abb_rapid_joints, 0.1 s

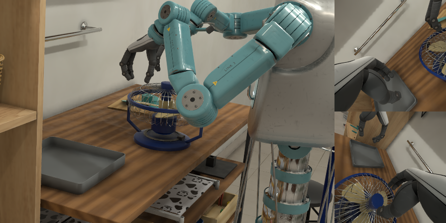R joints 73 35 -68 123 -130 81 -132, 447 -62 262, 0 0 -100, 85 53 0, 60, tips 15 10 125, 21 84 126, 4 85 125. L joints 41 24 -24 127 29 -109 30, 468 172 271, 1 0 -100, -98 18 -1, 40, tips 15 -19 124, 21 -74 125, 4 -75 126. Torso joints 338. Base. Camera -67 1688 642, 27 -92 -28, -95 -30 9
T_ROB_R: MoveAbsJ [72.7,35.3,-68.4,122.8,-130.1,81.4,-132.0], vmax, fine, tool0;
T_ROB_R: g_MoveTo 59.7;
T_ROB_R: Set_thumb [15.2,9.9,124.5];
T_ROB_R: Set_index [21.1,84.2,125.5];
T_ROB_R: Set_middle [4.2,84.9,125.4];
T_ROB_L: MoveAbsJ [41.4,24.4,-24.3,126.7,28.7,-109.3,30.0], vmax, fine, tool0;
T_ROB_L: g_MoveTo 40.0;
T_ROB_L: Set_thumb [14.9,-19.3,124.1];
T_ROB_L: Set_index [21.1,-74.0,125.3];
T_ROB_L: Set_middle [4.3,-74.6,125.5];
Set_torso [338.3];
Set_base [0.0,0.0,0.0];

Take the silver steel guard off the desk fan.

T_ROB_R: MoveAbsJ [72.2,35.3,-68.8,122.5,-130.8,80.9,-132.1], vmax, fine, tool0;
T_ROB_R: g_MoveTo 60.2;
T_ROB_R: Set_thumb [15.2,9.5,124.5];
T_ROB_R: Set_index [21.1,84.1,125.6];
T_ROB_R: Set_middle [4.1,84.7,125.3];
T_ROB_L: MoveAbsJ [41.3,24.5,-24.3,126.7,28.6,-109.2,30.0], vmax, fine, tool0;
T_ROB_L: g_MoveTo 40.2;
T_ROB_L: Set_thumb [15.0,-18.9,124.1];
T_ROB_L: Set_index [21.0,-74.2,125.3];
T_ROB_L: Set_middle [4.3,-74.8,125.6];
Set_base [0.1,0.0,0.0];
